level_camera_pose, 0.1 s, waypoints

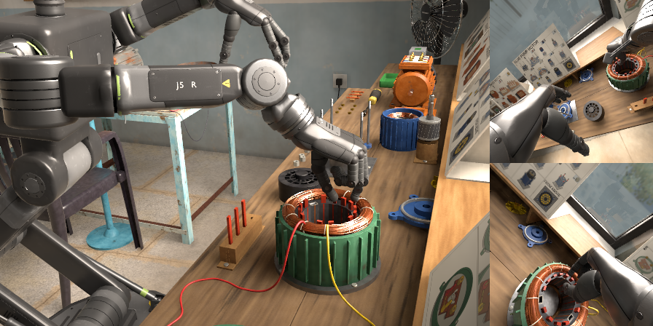R 136 362 708, 10 99 0, 98 -10 -16, 8, tips 15 31 124, 15 64 126, 7 44 74, -10 40 66, -21 39 59. L 3 197 961, 0 100 0, -98 0 21, 96, tips 15 12 123, 21 -106 124, 4 -106 125, -13 -107 122, -28 -104 102. Base. Camera 488, -2 39 92, 100 6 0
R534591427510599500598490484008t500500500i500500500m500500500r500500500l500500500 L501549490500600500402500521096t500500500i500500500m500500500r500500500l500500500 B500500500

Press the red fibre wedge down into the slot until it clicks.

R526586429511599501598490486007t500499500i500498499m500500499 L500549491500600500402500521096
